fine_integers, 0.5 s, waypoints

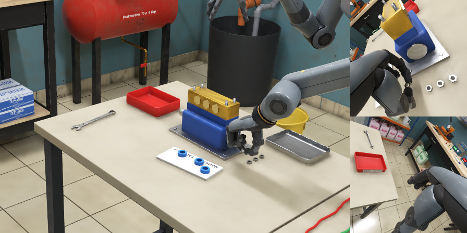R 480 -174 263, 0 0 -100, 100 0 0, 96, tips 17 -13 122, 29 106 123, 6 107 125, -18 107 121. L 451 364 40, -1 -1 -100, -80 59 0, 1, tips 17 -32 107, 25 -55 109, 6 -45 64, -14 -43 57. Base. Camera 634 1745 787, 0 -90 -43, -100 -3 5
48002,-17378,26303,-22214,-22212,12,9600,1686,-1269,12194,2905,10595,12350,560,10699,12462,-1797,10678,12109,45077,36433,4034,14088,-27923,44,104,1652,-3247,10718,2468,-5526,10914,560,-4476,6363,-1359,-4322,5656,0,0,0

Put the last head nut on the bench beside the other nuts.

47993,-17450,26291,-22215,-22208,5,9600,1682,-1267,12195,2905,10594,12350,560,10697,12462,-1797,10677,12109,44925,36609,775,14112,-27944,-17,51,1850,-3933,10429,2370,-4847,10511,560,-4478,6354,-1348,-4326,5648,-5,10,1
